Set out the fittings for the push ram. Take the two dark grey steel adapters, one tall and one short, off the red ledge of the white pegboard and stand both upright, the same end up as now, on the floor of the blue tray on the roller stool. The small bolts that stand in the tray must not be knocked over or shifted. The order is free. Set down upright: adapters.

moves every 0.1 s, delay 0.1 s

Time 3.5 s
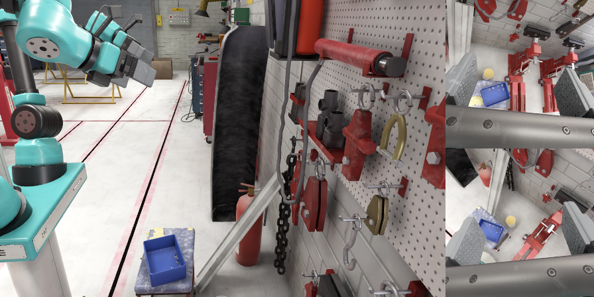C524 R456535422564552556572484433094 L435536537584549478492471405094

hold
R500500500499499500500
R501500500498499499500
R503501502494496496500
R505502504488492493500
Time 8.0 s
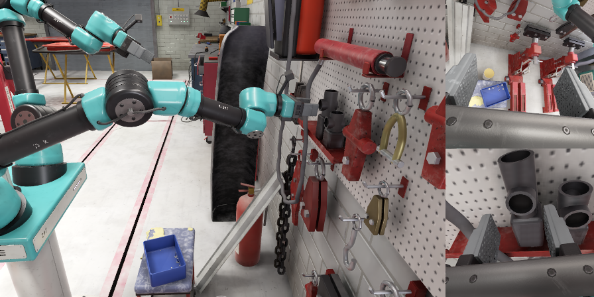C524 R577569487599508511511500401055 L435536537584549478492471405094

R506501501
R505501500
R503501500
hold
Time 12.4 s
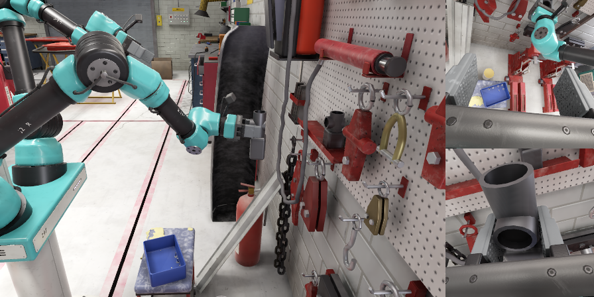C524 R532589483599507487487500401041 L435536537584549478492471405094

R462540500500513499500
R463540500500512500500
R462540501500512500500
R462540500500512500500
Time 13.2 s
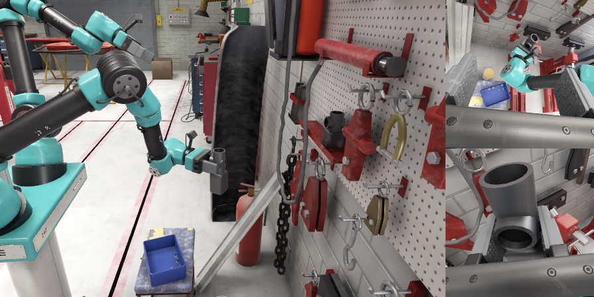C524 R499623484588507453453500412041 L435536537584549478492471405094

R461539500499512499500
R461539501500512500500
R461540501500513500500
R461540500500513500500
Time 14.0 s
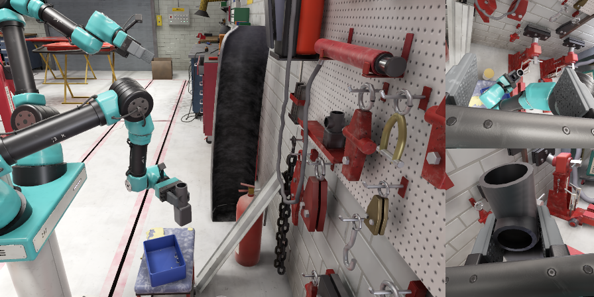C524 R464660485565507424424500435041 L435536537584549478492471405094

R460541501500512500500
R462541501499512500500
R464543501499511500500
R468545500500509500500
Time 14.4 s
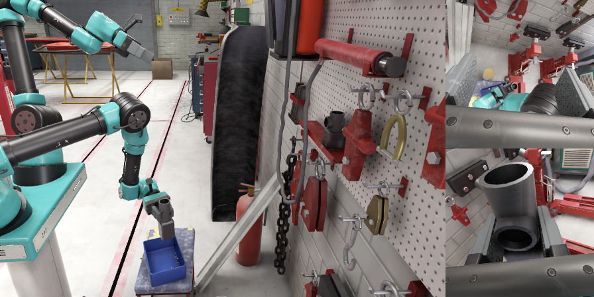C524 R448678485551507414414500449041 L435536537584549478492471405094

R475545500500507500500
R483539501500505500500
R491528500500503500500
R497517500
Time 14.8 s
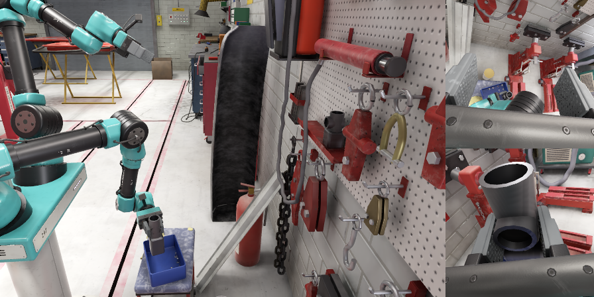C524 R440693486544507411410500456041 L435536537584549478492471405094

R500507500
hold
hold
R503505499
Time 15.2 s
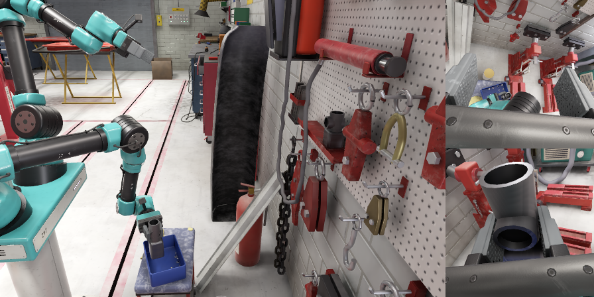C524 R440697486544508410410500456041 L435536537584549478492471405094

R505512499
R504521499
R502527500
R501530500
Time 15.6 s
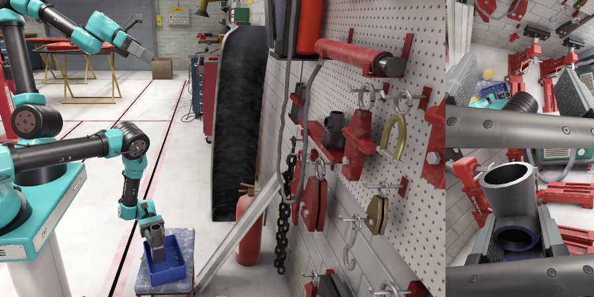C524 R441705485543508410410500456041 L435536537584549478492471405094

R500529500
R500523500
R500516500
R500511500
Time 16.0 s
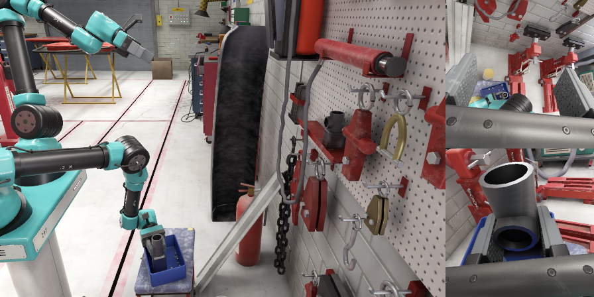C524 R441715485544507410410500456041 L435536537584549478492471405094

R500509500
R500504500
hold
hold
R500504500500500500514
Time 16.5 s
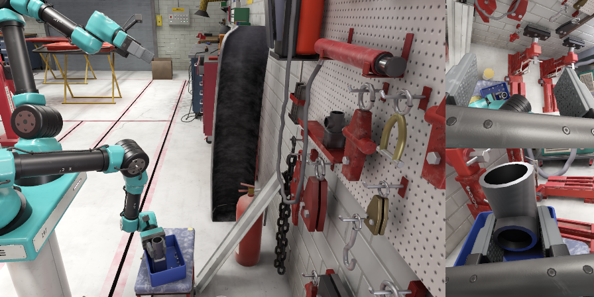C524 R441717485544507410410500456041 L435536537584549478492471405094

hold
R500503499
hold
R500495500
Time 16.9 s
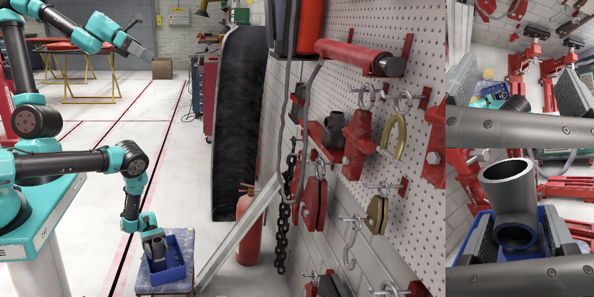C524 R441718485544507410410500456055 L435536537584549478492471405094

R500486500
R500473500
R500460500
R500451500
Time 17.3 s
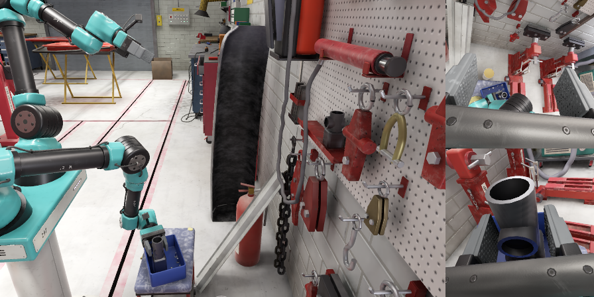C524 R441712485544507410410500456055 L435536537584549478492471405094

R500445500
R504445499500499500500
R512446498500497500500
R521449497500495500510
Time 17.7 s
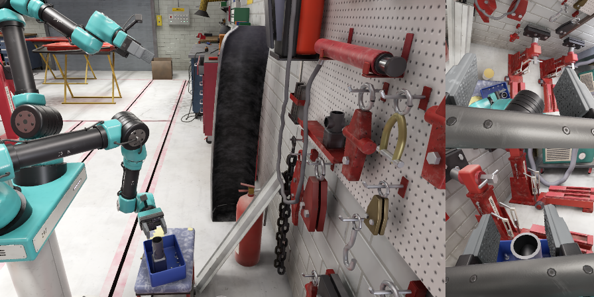C524 R443687485545508411411500455055 L435536537584549478492471405094

R529452496500492501500
R535456495500490501500
R539459494500489501500
R542461494500488501500
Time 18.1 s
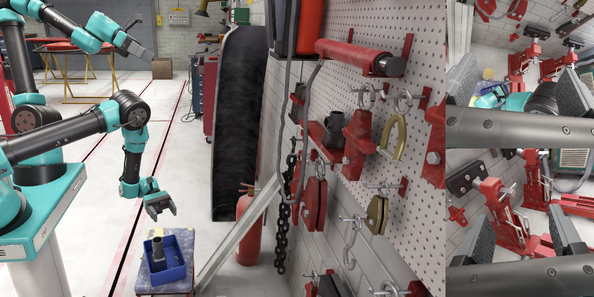C524 R454669483554509416416499446065 L435536537584549478492471405094

R543463494500487501500
R542464494500487501500
R543464493501488501500
R543464494501488501500
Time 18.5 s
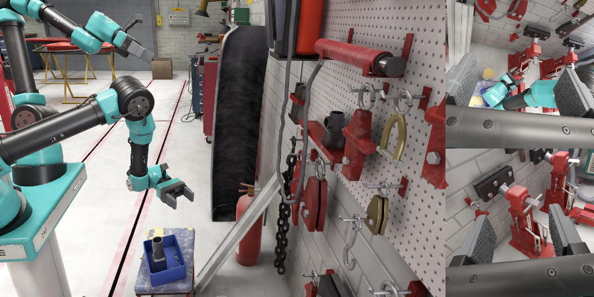C524 R474651480570511429429498430065 L435536537584549478492471405094

R543463494501487501500
R543463494501487501500
R543463494500487501500
R543464495500487501500
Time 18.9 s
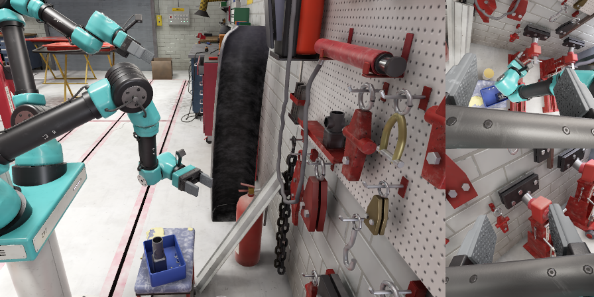C524 R491637477580513441441498419065 L435536537584549478492471405094

R542464495501487501500
R543463495501487502500
R543463494501487502500
R543464495501487501500
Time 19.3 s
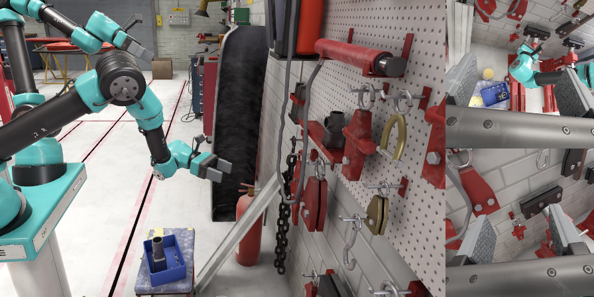C524 R511619474590515459459497409065 L435536537584549478492471405094

R543463495501486501500
R542464495501487502500
R543463495501487502500
R542464496501487501500
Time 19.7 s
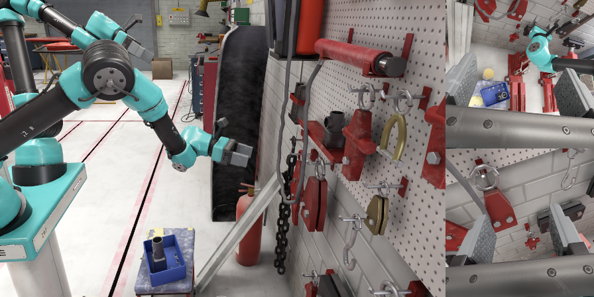C524 R528605472595517475475498403065 L435536537584549478492471405094

R542463495502487501500
R543464496502487501500
R543465496501487502500
R545467497501488502500
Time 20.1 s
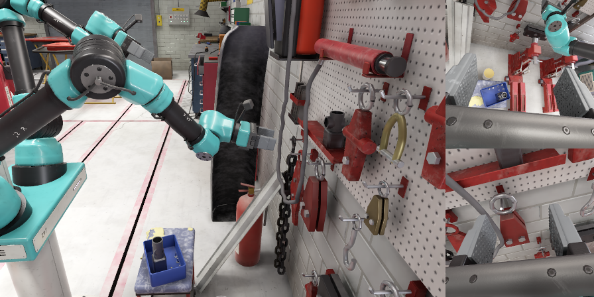C524 R548587469598519496496499400065 L435536537584549478492471405094

R547469499501490501500
R548476502501492501500
R550480502501494501500
R542488504501496500500
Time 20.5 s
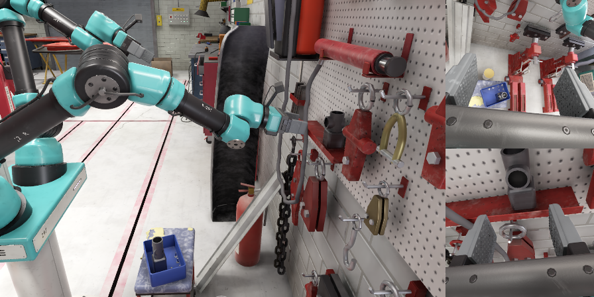C524 R566576468598521508508499400065 L435536537584549478492471405094

R531494505501498500500
R518497505
R507499504
hold
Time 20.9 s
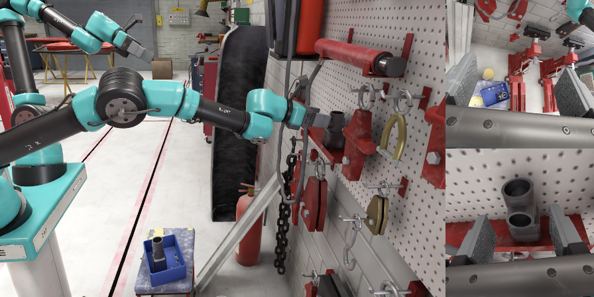C524 R579572469597521511512499401065 L435536537584549478492471405094

hold
hold
hold
R505501500
R510501500
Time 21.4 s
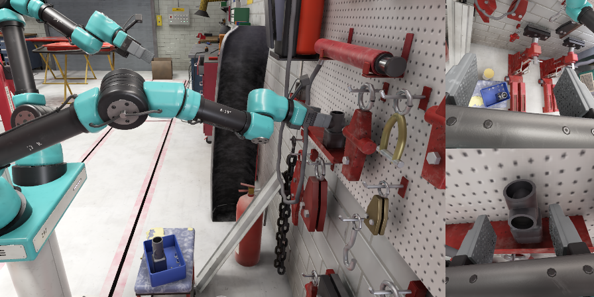C524 R580572469597521511512500401065 L435536537584549478492471405094

R514502501
R516501502
R518501502
R518499502
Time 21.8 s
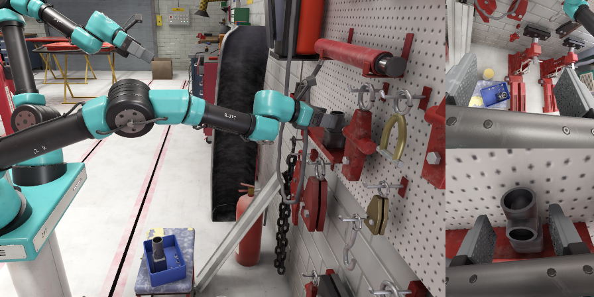C524 R586572470597521511512500401065 L435536537584549478492471405094

R515500502
R511500502
hold
hold
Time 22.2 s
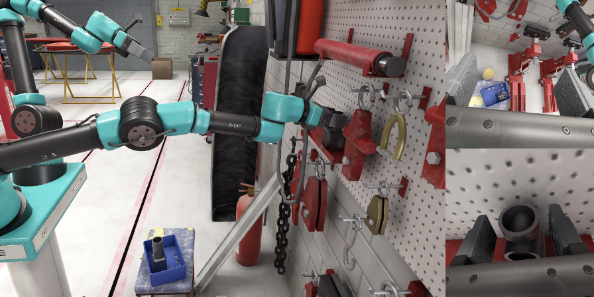C524 R592573470597521512512500401065 L435536537584549478492471405094

hold
R500500500500500500460
R500500500500500500460
R500500500500500500460
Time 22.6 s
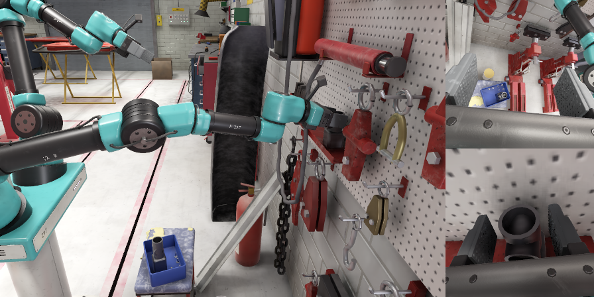C524 R592573470597521511512500401060 L435536537584549478492471405094

R500500500500500500460
R500500500500500500460
R500500500500500500490
R500499500500500500490
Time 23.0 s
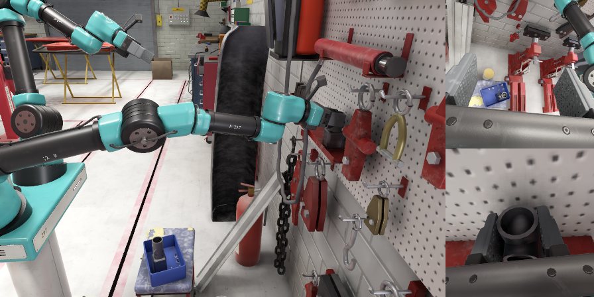C524 R592573470597521511512500401042 L435536537584549478492471405094

R500495500500500500490
R499490500
R497484500
R497483499
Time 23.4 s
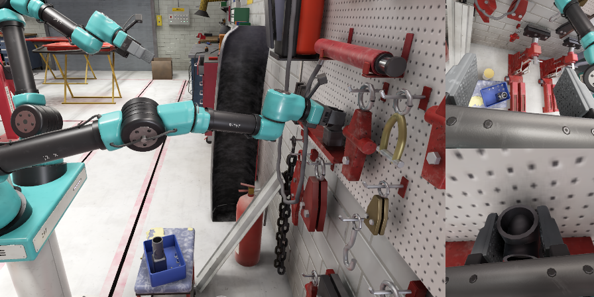C524 R591570470597521512512500401041 L435536537584549478492471405094

R498488499
R499494500500500499500
hold
hold
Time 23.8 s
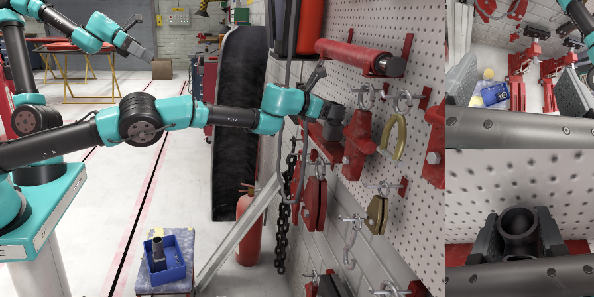C524 R591567470597521511512500401041 L435536537584549478492471405094

R494498499
R488499498
R484498496
R476499497
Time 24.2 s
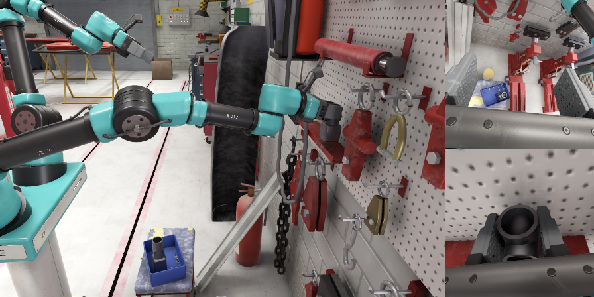C524 R587567470597521511511500401041 L435536537584549478492471405094

R468497495
R461498494500500500500
R454501495500501500500
R448504497500502500500
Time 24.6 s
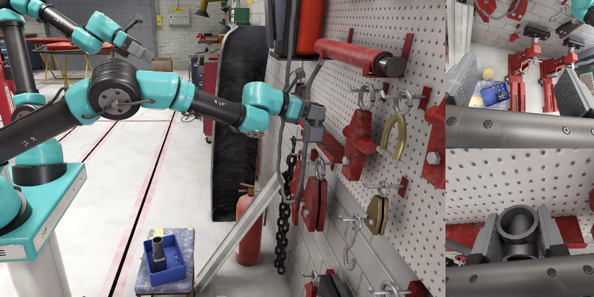C524 R570567468597521511511500401041 L435536537584549478492471405094

R448512500500504500500
R451520504500507500500
R454527507500510500500
R456531510500511500500
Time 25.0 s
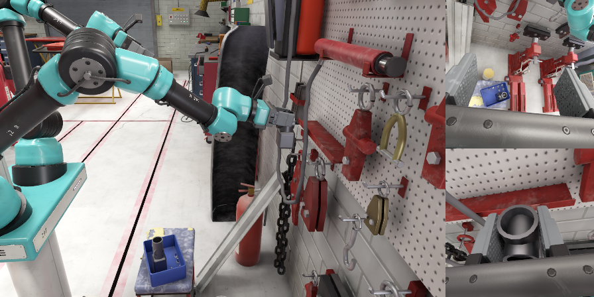C524 R549575469598521502502500400041 L435536537584549478492471405094

R459535511500512500500
R459535512500513500500
R459536512500513500500
R460535512500512499500
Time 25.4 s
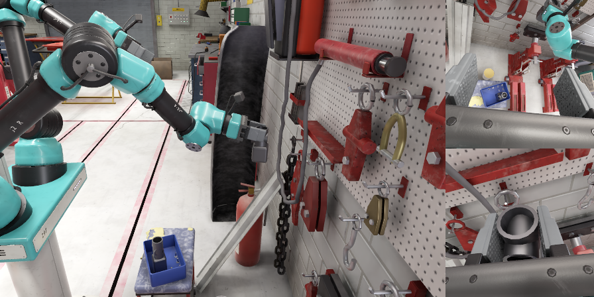C524 R532590474596521484484500401041 L435536537584549478492471405094

R460535512500512499500
R459536512500513500500
R460535512500513500500
R460535512500512500500
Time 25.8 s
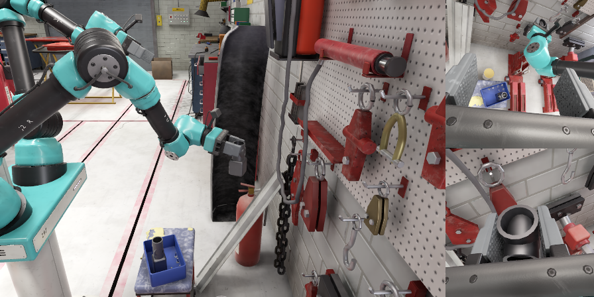C524 R515605479592521467467500406041 L435536537584549478492471405094

R459536512500512500500
R458536512500513500500
R458536512500513500500
R458535512500513499500
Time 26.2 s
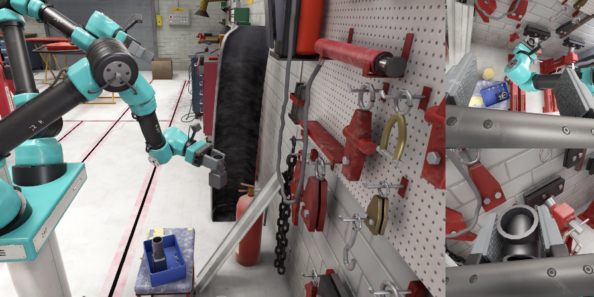C524 R500619484586521453452500412041 L435536537584549478492471405094

R459535512500513499500
R459535512500512500500
R458536512500512500500
R458535512499512500500
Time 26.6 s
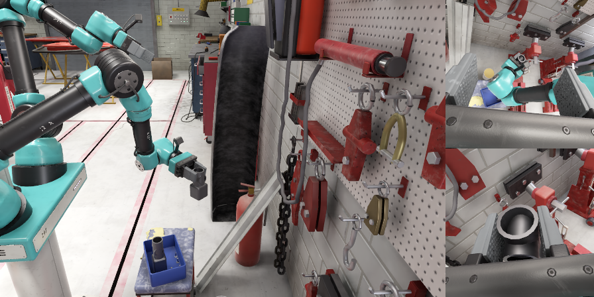C524 R480636490575521437436501423041 L435536537584549478492471405094

R457535513499513500500
R458535513500513500500
R458535513500512500500
R459535512500512500500
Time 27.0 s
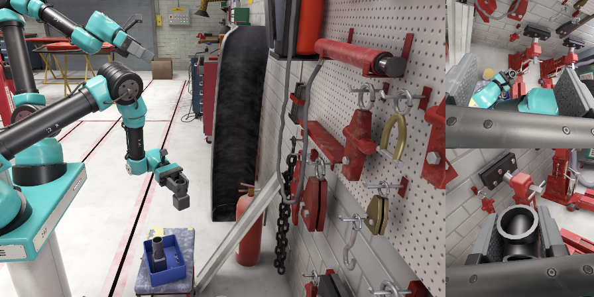C524 R464649495564521426424500435041 L435536537584549478492471405094

R459537512500512500500
R461538511500511499500
R463541511499511500500
R469544510499509500500
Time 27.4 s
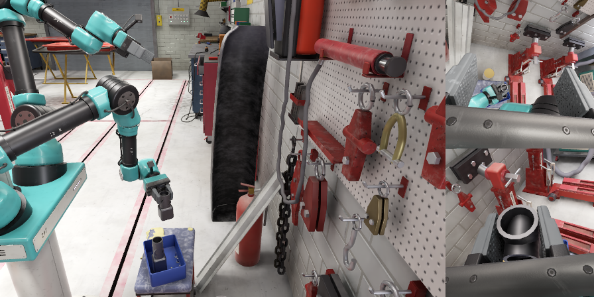C524 R448666500551521416414501448041 L435536537584549478492471405094

R474548508500507500500
R479549506500506500500
R486548504500504500500
R492543502500502500500
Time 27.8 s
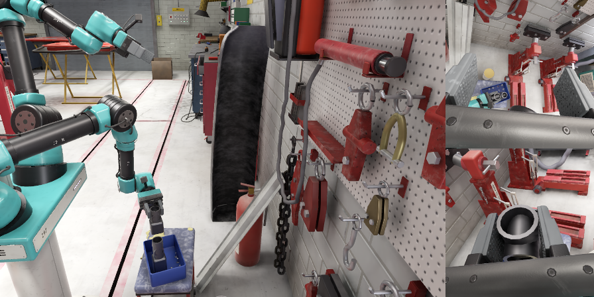C524 R437687503541521411409500458041 L435536537584549478492471405094

R497531501
R499518500
R500508500
hold
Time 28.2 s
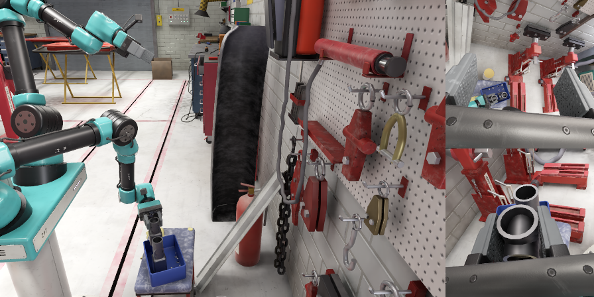C524 R436699503540521411409500459041 L435536537584549478492471405094

hold
R500505500
R500512500
R500521500
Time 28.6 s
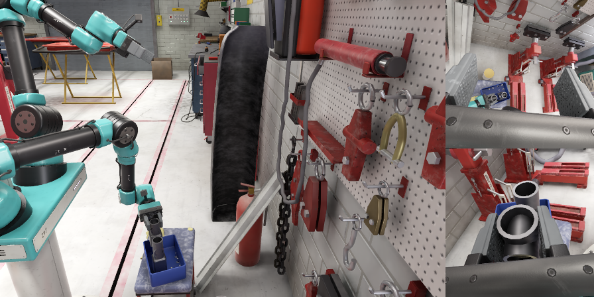C524 R436701503540521411409500459041 L435536537584549478492471405094

R501527500
R500529500
R500528500
R500522500
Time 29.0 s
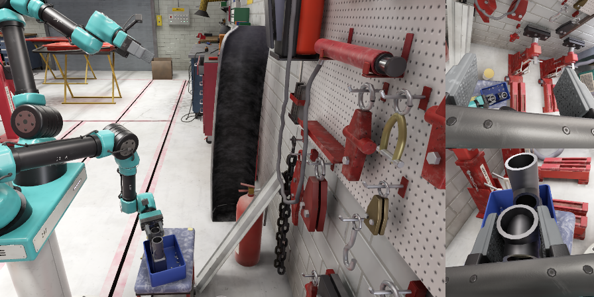C524 R436714503540521411409500459041 L435536537584549478492471405094

R500515500
R500510501
R500508501
R500504500
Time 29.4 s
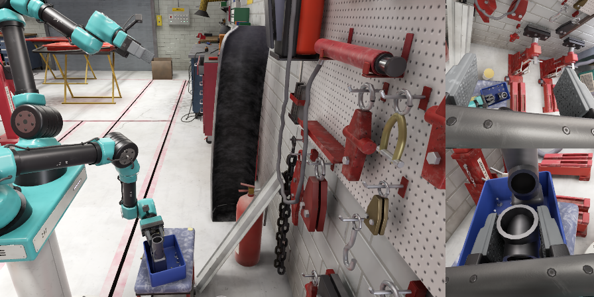C524 R436719504541521411409500459041 L435536537584549478492471405094

hold
hold
R500503499500500500514
hold
hold
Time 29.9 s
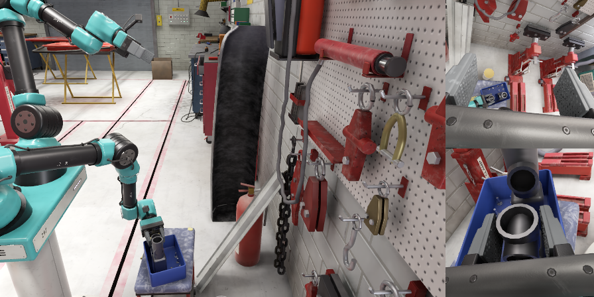C524 R436720503541521411409500459051 L435536537584549478492471405094

hold
R500499500
R500493500
R500484500
R500473501
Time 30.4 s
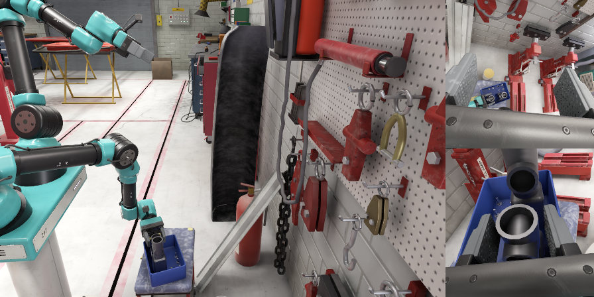C524 R436719503541521411409500459055 L435536537584549478492471405094

R499463502
R497457506
R495454510499501500539
R493458514
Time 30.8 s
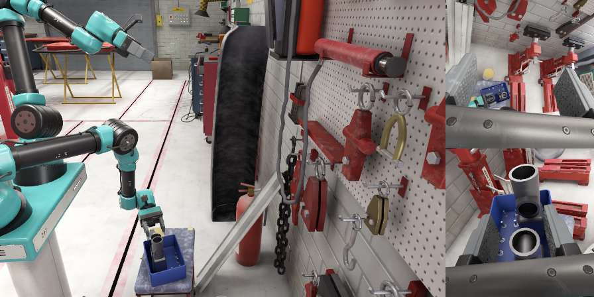C524 R435702505541521411409500458055 L435536537584549478492471405094

R493463515
R494473512500500500500
R496482508
R498492504
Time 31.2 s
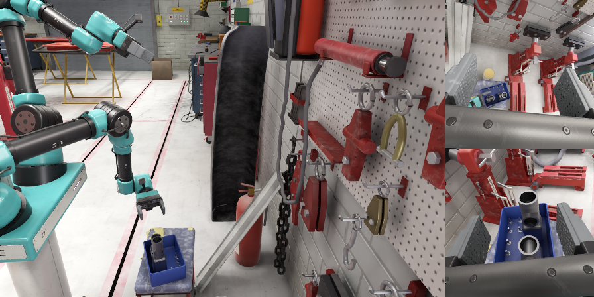C524 R433688511541521411409500459090 L435536537584549478492471405094

hold
hold
hold
hold
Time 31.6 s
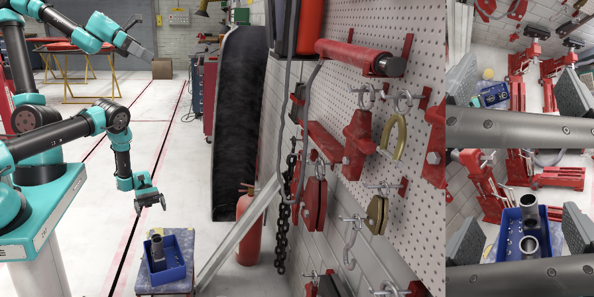C524 R432686511540521411409500459094 L435536537584549478492471405094

hold
hold
hold
hold
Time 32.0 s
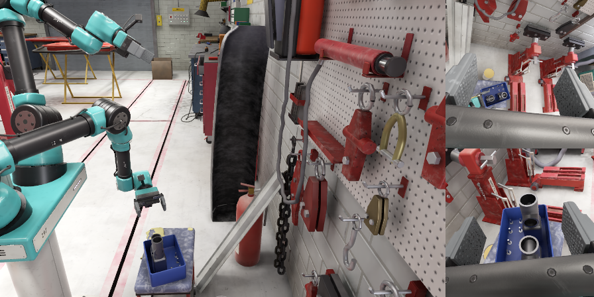C524 R432687511540521411409500459094 L435536537584549478492471405094

hold
hold
hold
hold
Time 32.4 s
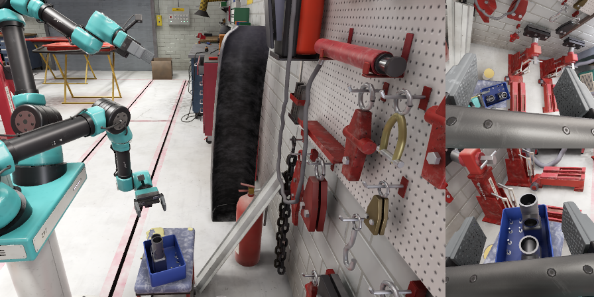C524 R432687511540521411409500459094 L435536537584549478492471405094

done
